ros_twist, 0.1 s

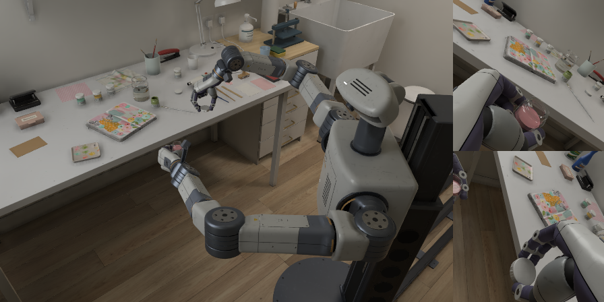R 538 -407 149, 1 0 -100, 100 9 1, 29, tips 15 21 124, 25 66 125, 6 66 125, -10 43 56, -22 42 51. L 620 -243 71, -18 -93 -32, -98 20 -5, 10, tips 17 -25 123, 17 -54 124, 6 -46 60, -10 -43 56, -22 -42 51. Base. Camera 372 809 886, 5 -79 -61, -100 -7 1

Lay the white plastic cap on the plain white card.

right_twist: {linear: {x: -0.087, y: -0.209, z: -0.014}, angular: {x: 0.02, y: -0.03, z: -0.60}}
right_gripper: {position: 0.015}
right_thumb: {thumb_x: 0.000, thumb_y: 0.000, thumb_z: 0.000}
right_index: {index_x: 0.000, index_y: 0.000, index_z: 0.000}
right_middle: {middle_x: 0.000, middle_y: 0.000, middle_z: 0.000}
right_ring: {ring_x: 0.000, ring_y: 0.000, ring_z: 0.000}
right_little: {little_x: 0.000, little_y: 0.000, little_z: 0.000}
left_twist: {linear: {x: 0.000, y: 0.000, z: 0.000}, angular: {x: 0.00, y: 0.00, z: 0.00}}
left_gripper: {position: 0.000}
left_thumb: {thumb_x: 0.000, thumb_y: 0.000, thumb_z: 0.000}
left_index: {index_x: 0.000, index_y: 0.000, index_z: 0.000}
left_middle: {middle_x: 0.000, middle_y: 0.000, middle_z: 0.000}
left_ring: {ring_x: 0.000, ring_y: 0.000, ring_z: 0.000}
left_little: {little_x: 0.000, little_y: 0.000, little_z: 0.000}
cmd_vel: {linear: {x: 0.000, y: 0.000}, angular: {z: 0.00}}
